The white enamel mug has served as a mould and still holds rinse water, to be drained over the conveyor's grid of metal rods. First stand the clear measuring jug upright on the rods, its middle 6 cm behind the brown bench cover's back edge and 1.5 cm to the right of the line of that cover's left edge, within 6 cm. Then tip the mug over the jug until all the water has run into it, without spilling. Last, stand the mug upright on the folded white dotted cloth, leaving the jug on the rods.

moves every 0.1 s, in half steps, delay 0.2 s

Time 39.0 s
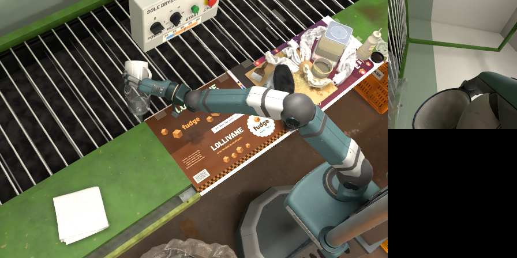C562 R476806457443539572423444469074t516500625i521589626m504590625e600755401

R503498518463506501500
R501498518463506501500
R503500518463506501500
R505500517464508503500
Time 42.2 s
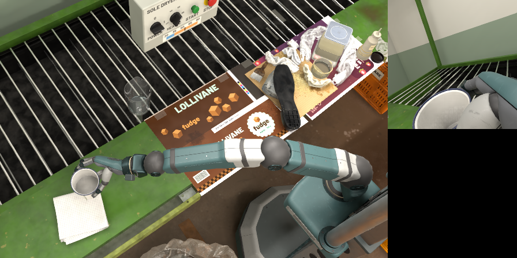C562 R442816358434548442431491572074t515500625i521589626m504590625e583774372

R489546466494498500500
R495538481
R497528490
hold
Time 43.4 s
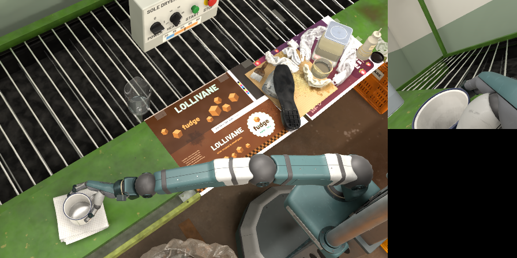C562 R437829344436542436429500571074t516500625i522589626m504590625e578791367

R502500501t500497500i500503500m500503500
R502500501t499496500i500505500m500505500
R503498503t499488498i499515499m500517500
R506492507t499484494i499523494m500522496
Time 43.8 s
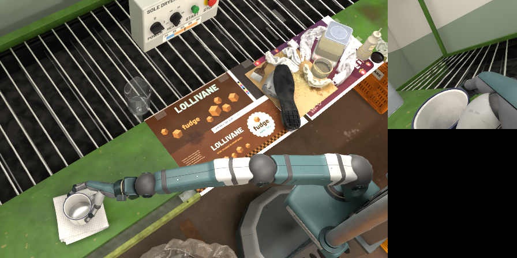C562 R437829345436542436429500571079t516498624i522591625m504592625e578791367

R511484511500502500500t500486494i499517494m500517495
R522476521500502500500t500493496i500507496m500508496
R530464529500504500500t501497499i500506497
R539452537500504500500
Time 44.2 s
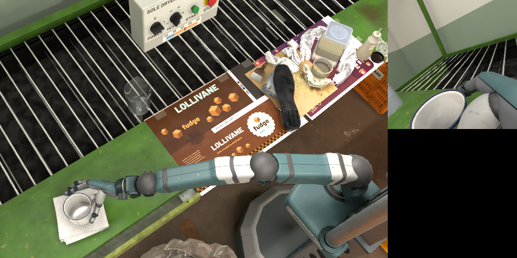C562 R439828346436542436430500571096t515483620i521610623m504612623e579787367

R544442540500504500500t501499500
R544438542500506500500t499500499
R542438543
R536446536500504500500t499500500
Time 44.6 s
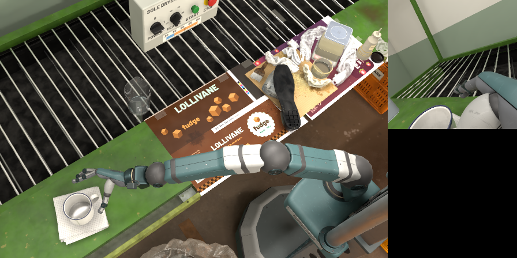C562 R446819353433542438432500573096t516480619i521612622m504613621e585771370

R530458527500504500500
R517476516
hold
hold
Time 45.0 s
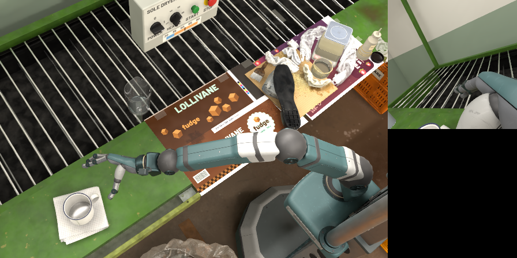C562 R454808361431541441434499576096t515480619i521612621m504613621e592758373

hold
hold
hold
hold
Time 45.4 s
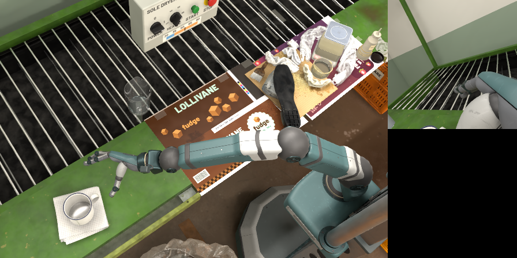C562 R454807362431542441435500576096t515481619i521612621m504613621e593757373

hold
hold
hold
hold
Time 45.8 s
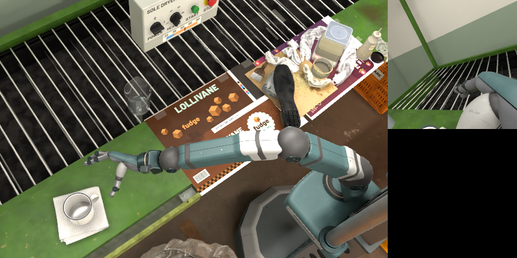C562 R454807362431542441435500576096t515481619i521612621m504613621e593757373

hold
hold
hold
hold
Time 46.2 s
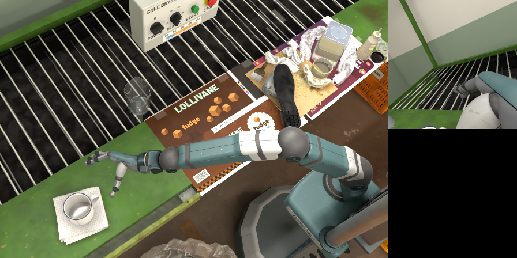C562 R454807362431542441435500576096t515481619i521612621m504613621e593757373

hold
hold
hold
hold
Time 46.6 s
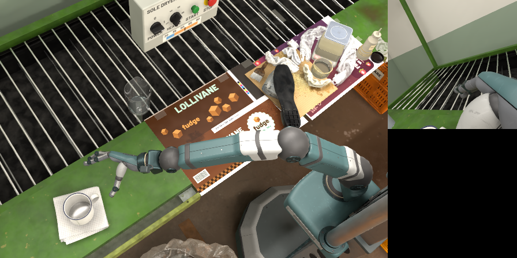C562 R454807362431542441435500576096t515481619i521612621m504613621e593757373

hold
hold
hold
hold
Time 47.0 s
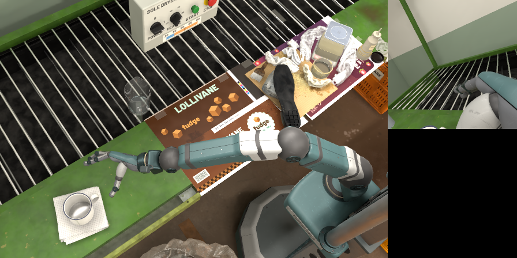C562 R454807362431542441435500576096t515481619i521612621m504613621e593757373

hold
hold
hold
hold
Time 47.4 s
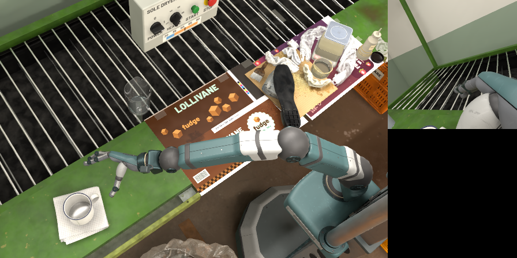C562 R454807362431542441435500576096t515481619i521612621m504613621e593757373

hold
hold
hold
hold
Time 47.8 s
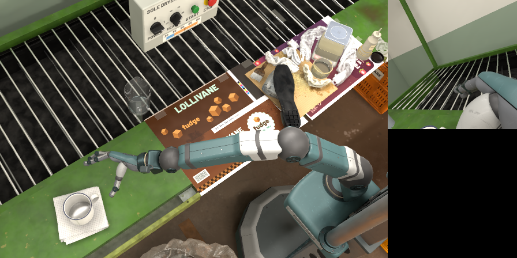C562 R454807362431542441435500576096t515481619i521612621m504613621e593757373

hold
hold
hold
hold
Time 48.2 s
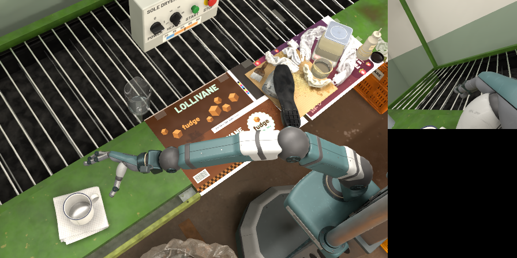C562 R454807362431542441435500576096t515481619i521612621m504613621e593757373

hold
hold
hold
hold
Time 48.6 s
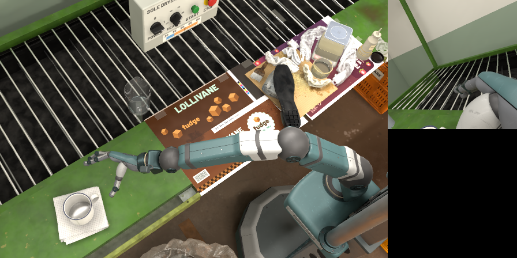C562 R454807362431542441435500576096t515481619i521612621m504613621e593757373

hold
hold
hold
hold
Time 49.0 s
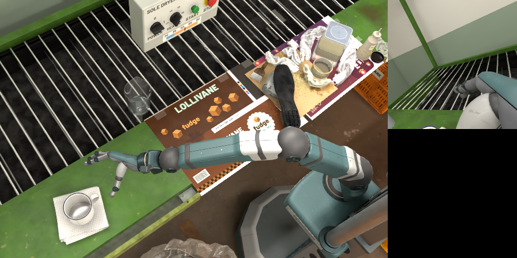C562 R454807362431542441435500576096t515481619i521612621m504613621e593757373

hold
hold
hold
hold
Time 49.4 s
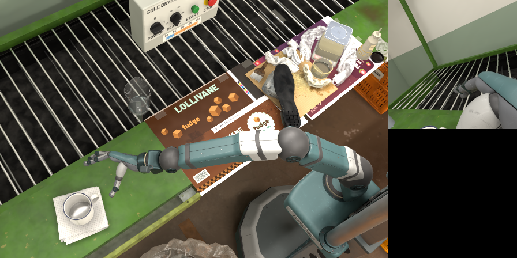C562 R454807362431542441435500576096t515481619i521612621m504613621e593757373

hold
hold
hold
hold
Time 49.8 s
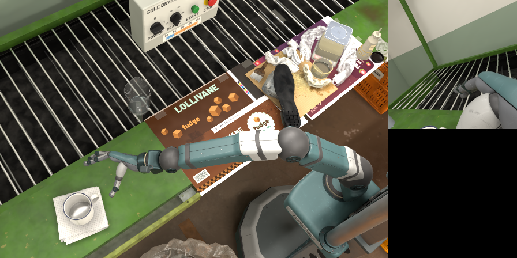C562 R454807362431542441435500576096t515481619i521612621m504613621e593757373

hold
hold
hold
hold
